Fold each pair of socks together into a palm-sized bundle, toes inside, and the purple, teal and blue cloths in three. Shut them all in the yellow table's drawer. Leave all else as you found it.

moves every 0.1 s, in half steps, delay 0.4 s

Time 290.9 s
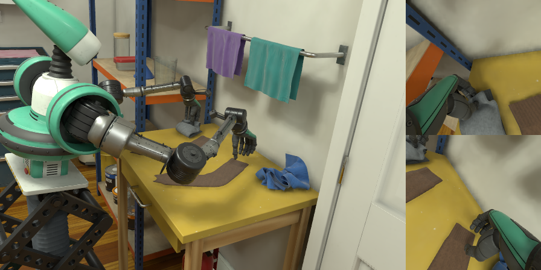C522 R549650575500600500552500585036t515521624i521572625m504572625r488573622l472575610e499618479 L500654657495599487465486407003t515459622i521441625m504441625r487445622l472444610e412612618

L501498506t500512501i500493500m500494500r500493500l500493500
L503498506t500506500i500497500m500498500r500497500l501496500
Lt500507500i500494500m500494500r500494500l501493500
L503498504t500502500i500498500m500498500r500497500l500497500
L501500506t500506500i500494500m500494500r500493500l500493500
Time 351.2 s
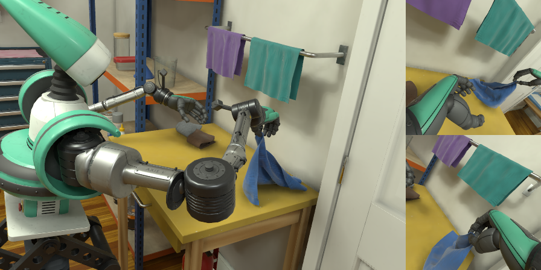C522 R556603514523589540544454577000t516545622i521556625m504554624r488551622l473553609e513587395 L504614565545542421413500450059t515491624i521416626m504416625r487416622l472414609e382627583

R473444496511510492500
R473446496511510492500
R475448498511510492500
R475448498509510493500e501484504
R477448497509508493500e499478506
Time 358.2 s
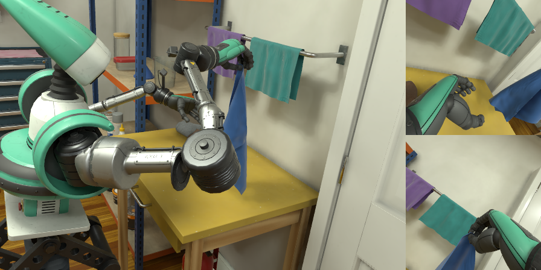C522 R533551512559562552546421541000t516545622i521556625m504554624r488551622l473553609e513575400 L504614565545542421413500450059t515491624i521416626m504416625r487416622l472414609e382626583

hold
hold
hold
hold
hold
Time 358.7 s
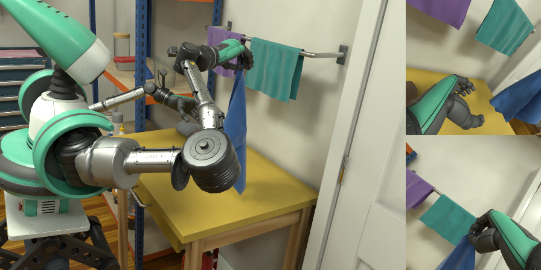C522 R533551512559562552546421541000t516545622i521556625m504554624r488551622l473553609e513575400 L504614565545542421413500450059t515491624i521416626m504416625r487416622l472414609e382626583

hold
hold
hold
hold
hold
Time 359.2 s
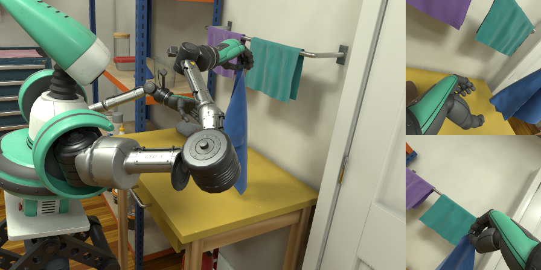C522 R533551512559562552546421541000t516545622i521556625m504554624r488551622l473553609e513575400 L504614565545542421413500450059t515491624i521416626m504416625r487416622l472414609e382626583

hold
hold
hold
hold
hold
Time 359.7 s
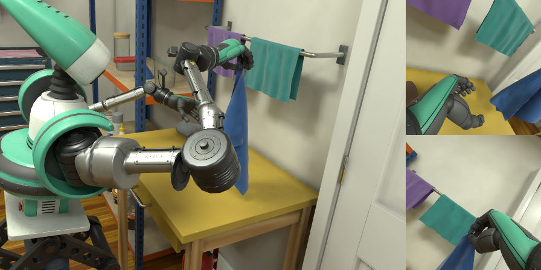C522 R533551512559562552546421541000t516545622i521556625m504554624r488551622l473553609e513575400 L504614565545542421413500450059t515491624i521416626m504416625r487416622l472414609e382626583

hold
hold
hold
hold
hold
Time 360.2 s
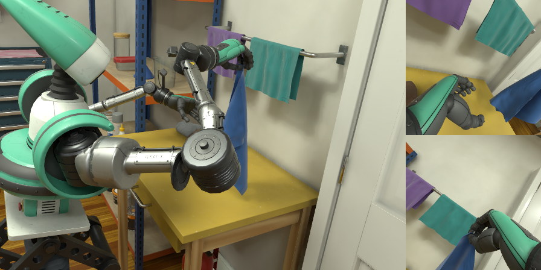C522 R533551512559562552546421541000t516545622i521556625m504554624r488551622l473553609e513575400 L504614565545542421413500450059t515491624i521416626m504416625r487416622l472414609e382626583

hold
hold
hold
L497502490500496500500t500494500i500504500m500505500r500505500l500507500
L494506477500490500500
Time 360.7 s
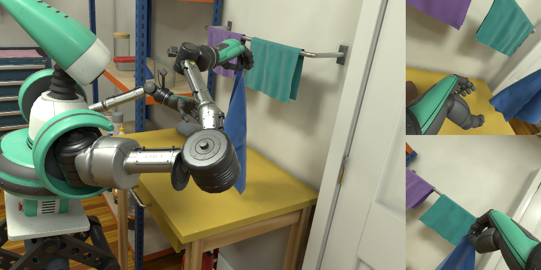C522 R533551512559562552546421541000t516545622i521556625m504554624r488551622l473553609e513575400 L504614565545542421413500450059t515491624i521416626m504416625r487416622l472414609e382626583

L490510459500482500500i500505500m500505500r500505500
L488512445500478500500t500499500i500501500m500501500r500503500
L488514435500474500500t501495500i500503500m500502500
L492516434500474500500t500499500
L494516436500472500500t500496500i500503500
L499518439500472500500t500501500i500501500
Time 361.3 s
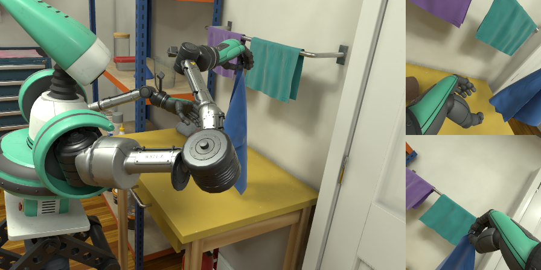C522 R533551512559562552546421541000t516545622i521556625m504554624r488551622l473553609e513575400 L503616559552542426418500442049t515485624i521421626m504421625r487421622l472420609e378625583

L503516443500470498500
L508516444500470498500t500501500
L512516446500472500500
L514518445500472500500
L516518445500472500500
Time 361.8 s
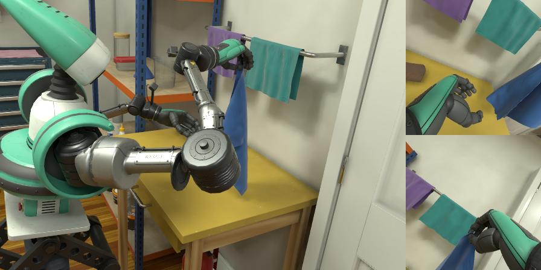C522 R533551512559562552546421541000t516545622i521556625m504554624r488551622l473553609e513575400 L502620543568543441434500424045t515483624i521423626m504423625r487422622l472421609e377634577

L516518445500472500500e559546432
Re497494496 L519516449502472500500e559536434
L519516453502474500500e553528435
L515512463500480500500e539518448
L510510474500486500500
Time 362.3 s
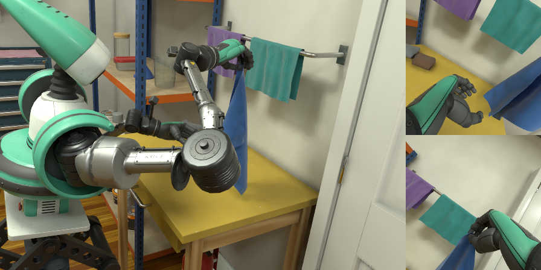C522 R533551512559562552546421541000t516545622i521556625m504554624r488551622l473553609e513575400 L506625529581542460456499410045t515483624i521423626m504423625r487422622l472421609e391652559

hold
L501500496500498500500
hold
L500500500
hold
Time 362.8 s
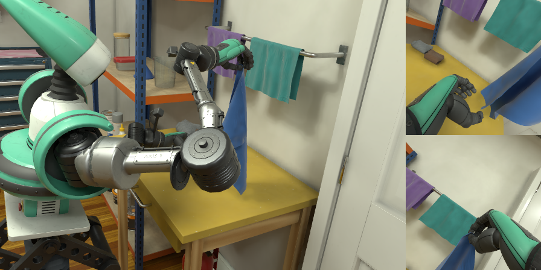C522 R533551512559562552546421541000t516545622i521556625m504554624r488551622l473553609e513574399 L510629520587542476473500404045t515483624i521423626m504423625r487422622l472421609e402659545

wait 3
L504502499500498500500t500497500i500502500m500503500r500503500l500503500
L508504497500498498500t500496500i500503500m500501500
L515506494500496498500t500498500i500502500m500502500
L521508493500494498500t500495499i500504499m500502499
L523508492499492496500t500501500i500500499m500501500
L525508492499492496500t500501500
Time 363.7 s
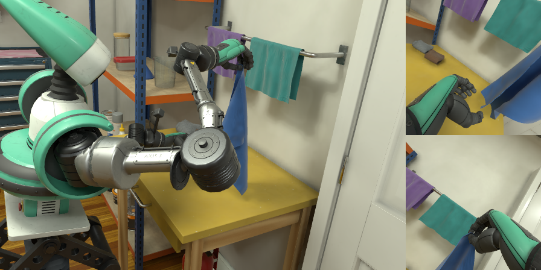C522 R533551512559562552546421541000t516545622i521556625m504554624r488551622l473553609e513574399 L510629520587542476474500403045t515483624i521423626m504423625r487422622l472421609e403659544

L525508492499494496500i500498500e523496494
L525508492499494496500e527492502
L523510492500492498500e525492504
L523510492500494498500e524492500
L517508493498496498500e518494497
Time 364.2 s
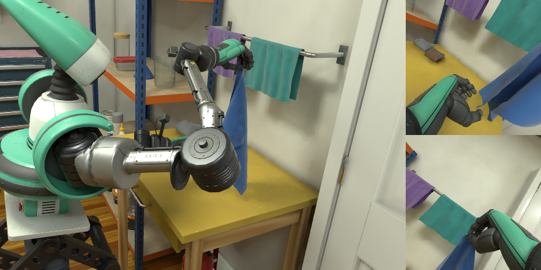C522 R533551512559562552546421541000t516545622i521556625m504554624r488551622l473553609e513574399 L515631518590540481479500402039t515480624i521426625m504425625r487425622l472423609e407659540

L511504494500496498500
hold
L500500500500500500500
hold
hold
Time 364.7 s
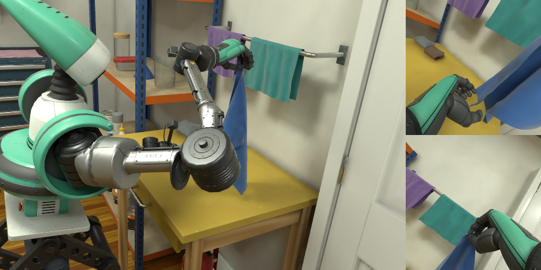C522 R533551512559562552546421541000t516545622i521556625m504554624r488551622l473553609e513574399 L521633517591538486484500401040t515481624i521425625m504425625r487425622l472423609e413658540

Lt500497500i500501500m500503500r500504500l500504500
Lt500495500i500504500m500505500r500506500l500506500
Lm500505500l500506500
Lt500496500i500504500m500505500r500506500l500505500
Lt500496500i500503500m500505500r500506500l500505500
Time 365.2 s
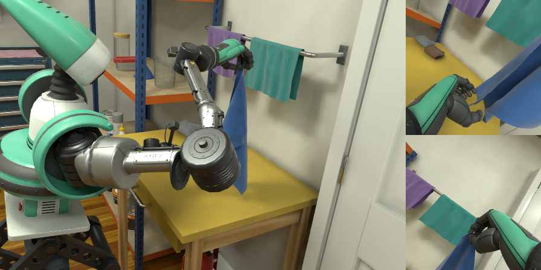C522 R533551512559562552546421541000t516545622i521556625m504554624r488551622l473553609e513574399 L522633516592537486485500401040t515481624i521425625m504425625r487425622l472423609e413658540

Li500503500m500505500r500506500l500505500
Lt500496500i500503500m500505500r500506500l500505500
Lt500496500i500503500m500505500r500506500l500505500
Lt500496500i500503501m500505500r500506500l500504500
Lt500496500i500503501m500505500r500506500l500504500
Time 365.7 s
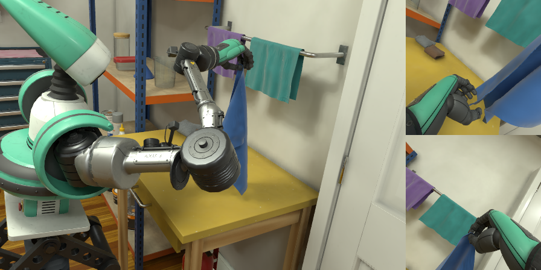C522 R533551512559562552546421541000t516545622i521556625m504554624r488551622l473553609e513574399 L522633516592537486485500401029t515475624i521430625m504432625r488433622l472431609e413658540

Lt500496500i500504500m500505500r500506500l500504500
Lt500496500i500506500m500505500r500506499l500504500
Lt500496500i500506500m500506500r500505499l500504500
Lt500496500i500506500m500506500l500504500
Lt500495500i500507500m500505500l501504500
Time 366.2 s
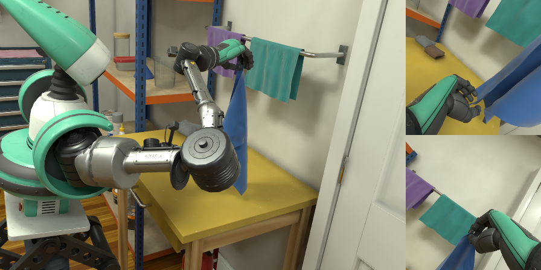C522 R533551512559562552546421541000t516545622i521556625m504554624r488551622l473553609e513574399 L522634516592537486485500401017t515469624i521435626m504440625r487442622l472438609e413658540

Lt500495500i500506500m500506500r500504500l501505500
Lt499495500i500507500m500505500l500504500
Lt499495500i500507499l500504500
Lt499494500i500507498l500504500
Lt500492499
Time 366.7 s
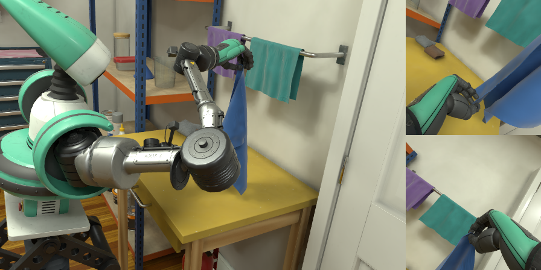C522 R533551512559562552546421541000t516545622i521556625m504554624r488551622l473553609e513574399 L522634516592537486485500401004t515464624i521442626m504448626r487449621l472444609e413658540

Lt500492497m501504498
Lt501486495i498509497m501506497
Lt502480492i498513495m501507496
Lt502479491
hold
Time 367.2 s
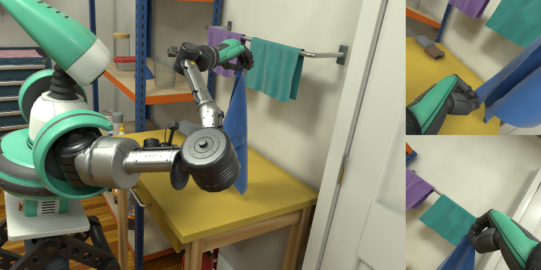C522 R533551512559562552546421541000t516545622i521556625m504554624r488551622l473553609e513574399 L522633516592537486485500401000t515461626i522448626m503451627r487453621l472451609e413658540

Lt501479492
hold
hold
hold
hold
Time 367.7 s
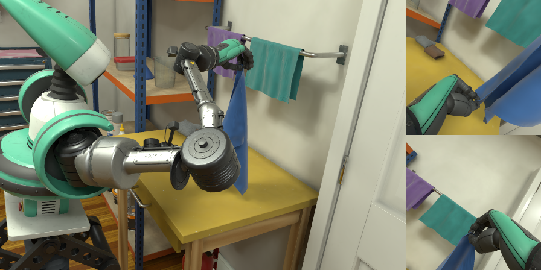C522 R533551512559562552546421541000t516545622i521556625m504554624r488551622l473553609e513574399 L522633516592537486485500401000t516460625i523449626m504452626r487453621l472452609e413658540

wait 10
R502500500 L499492506502502502500
R504500499 L496484513503506506500
R508500499500500502500 L493472523506508511500
R510502499 L493464531510512515500
R512502498500500502500 L494458537513514516500
R514504498498498502500 L494456539515516516500e514476542
R514506498498498502500 L494456539514516514500e517474544
R516508498501500504500 L494458539514514514500e514472542
R516508498501500504500 L494460539517514516500e516472540
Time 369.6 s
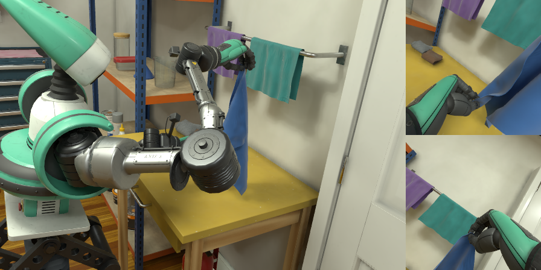C522 R535552512558562552547422541000t516545622i521556625m504554624r488551622l473553609e513574399 L521629521588544483480503402000t516460625i523449626m504452626r487453621l472452609e415656544

R518508497 L496458539518516513500e514468540
R518512497498500502500 L498462541518516513500
R520514497499500504500 L498460541520514511500
R520518497 L500462542522514511500
R522522497499500504500 L502462542522514509500
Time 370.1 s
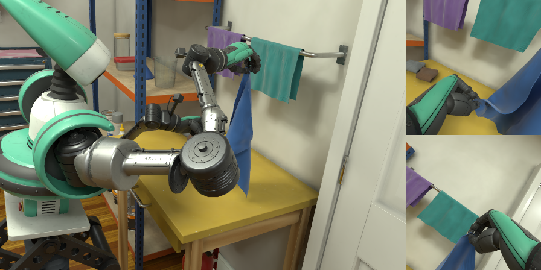C522 R539553511556564553548423542000t516545622i521556625m504554624r488551622l473553609e513576397 L519618531578558478465512407000t515460625i523449626m504452626r487453621l472452609e419649554

R524524496499500504500 L505462544522514509500
R524526496501500504500 L505462544521514507500
R523528494501500506500 L505464544523514507500
R523530494499500506500 L505466544525514504500
R526532496499500504500 L505466544525514504500
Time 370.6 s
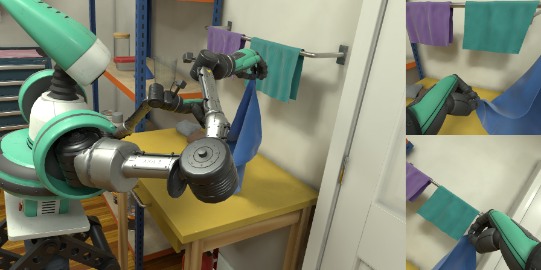C522 R544558510554566552551425543000t516545622i521556625m504554624r488551622l473553609e513578396 L519609542568570480451524416000t515460625i523449626m504452626r487453621l472452609e421641564

R526532496499500504500 L507468545525512502500t502480492
R526532496499500506500 L507470544525512502500
R526532496499500506500 L507472544524512500500
R526534496499502506500 L505470546526512500500
R524536498499502506500e497506494 L505472546526512498500e482472525
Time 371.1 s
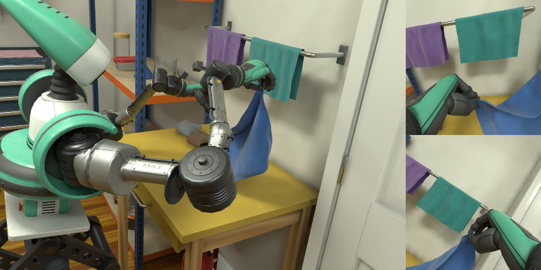C522 R550566509551569552554428543000t516545622i521556625m504554624r488551622l473553609e512582394 L520600554562578487439537430000t515460625i523449626m504452626r487453621l472452609e421632572

R526538498499500506500 L507472545526512496500
R528538496499500506500 L507474545526512496500
R528542496499500508500 L507476545525510494500
R526540496501500508500 L508480541523510494500
R520530497501500506500 L507484533517508495500
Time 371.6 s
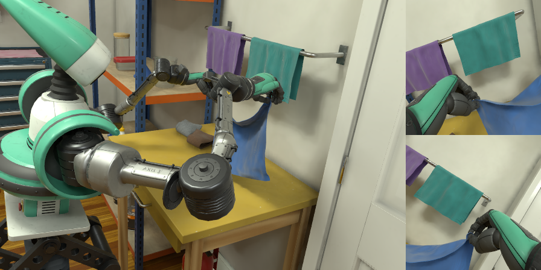C522 R557575509547572551558431543000t516545622i521556625m504554624r488551622l473553609e512584393 L522593566560580499432551447000t515460625i523449626m504452626r487453621l472452609e418625579

R512520498 L504488524511504494500
R506510499 L500492512506502497500
hold
hold
L500500498
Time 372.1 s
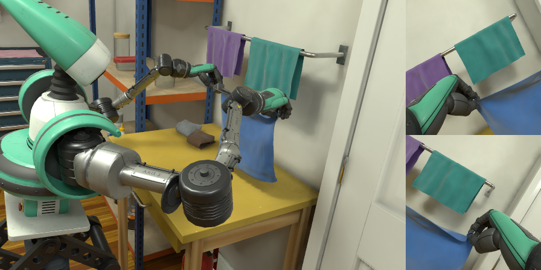C522 R564585508543575551562435544000t516545622i521556625m504554624r488551622l473553609e512588392 L524587577564577509430562466000t515460625i523449626m504452626r487453621l472452609e413621583

hold
hold
hold
hold
hold
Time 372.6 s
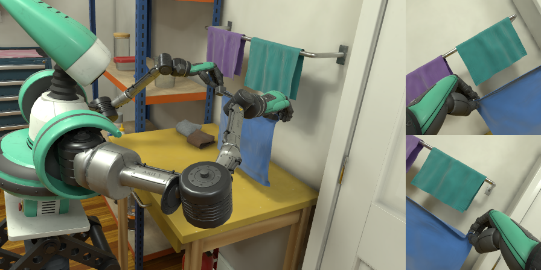C522 R565586508542575551563435544000t516545622i521556625m504554624r488551622l473553609e512588392 L524586579565576510430564468000t515460625i523449626m504452626r487453621l472452609e413620583

hold
hold
hold
hold
hold
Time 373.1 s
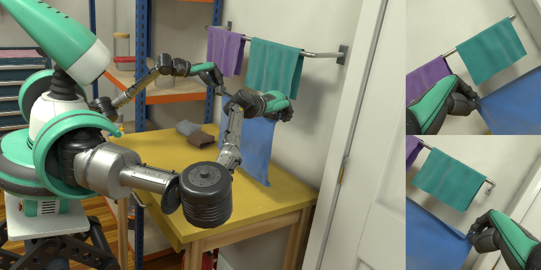C522 R565586508542575551562435544000t516545622i521556625m504554624r488551622l473553609e512588392 L524587579565576510430564468000t515460625i523449626m504452626r487453621l472452609e413620583

hold
hold
B499504500
B497514500
B494527499
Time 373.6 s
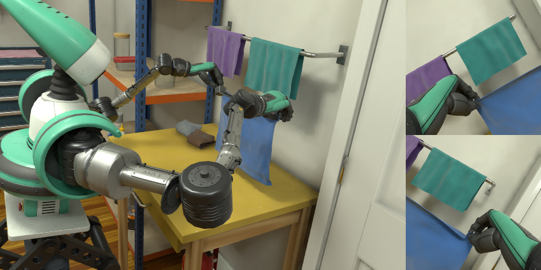C522 R565586508542575551562435544000t516545622i521556625m504554624r488551622l473553609e512588392 L524586579565576510430564468000t515460625i523449626m504452626r487453621l472452609e413620583

R491496509498500500500 L491500509500500498500 B492538499
L490500512 B491545500
B490547500
R500500500500502500500 B491543499
B492536499
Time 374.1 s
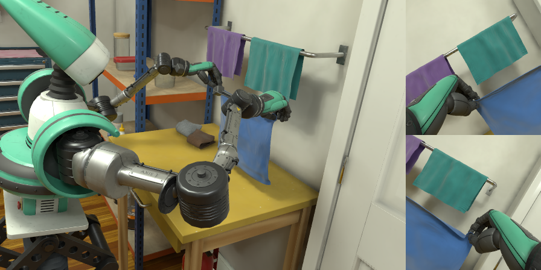C522 R562587510542575551563435543000t516545622i521556625m504554624r488551622l473553609e508588396 L522586581564576511430564468000t515460625i523449626m504452626r487453621l472452609e409620587

B495525500
B497512500
hold
hold
hold
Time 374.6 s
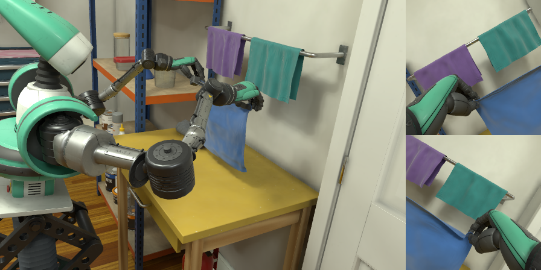C522 R545586530543576550563436543000t516545622i521556625m504554624r488551622l473553609e493588413 L505587600565575510431565468000t515460625i523449626m504452626r487453621l472452609e394621604

hold
hold
hold
hold
hold
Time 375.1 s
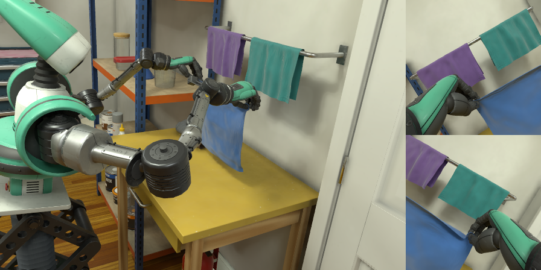C522 R544587530542575550563436543000t516545622i521556625m504554624r488551622l473553609e491588415 L504587601565575511430564468000t515460625i523449626m504452626r487453621l472452609e392621606

hold
hold
hold
hold
hold
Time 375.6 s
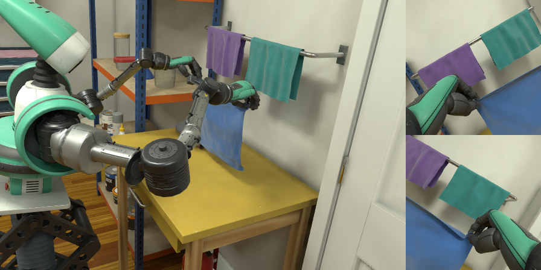C522 R544586531543576550563436543000t516545622i521556625m504554624r488551622l473553609e491588415 L504587602565575510430564468000t515460625i523449626m504452626r487453621l472452609e392621606

hold
hold
hold
hold
hold
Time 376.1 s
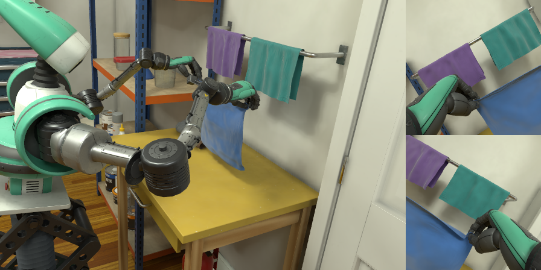C522 R544586531543575550563436543000t516545622i521556625m504554624r488551622l473553609e491588415 L504587602565575510430564468000t515460625i523449626m504452626r487453621l472452609e392621606

hold
hold
hold
hold
hold
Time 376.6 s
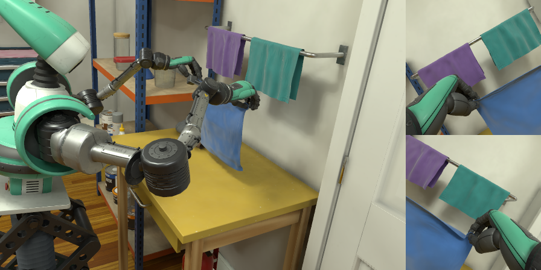C522 R544586531543575550563436543000t516545622i521556625m504554624r488551622l473553609e491588415 L504587602565575510430564468000t515460625i523449626m504452626r487453621l472452609e392621606

hold
hold
hold
hold
hold
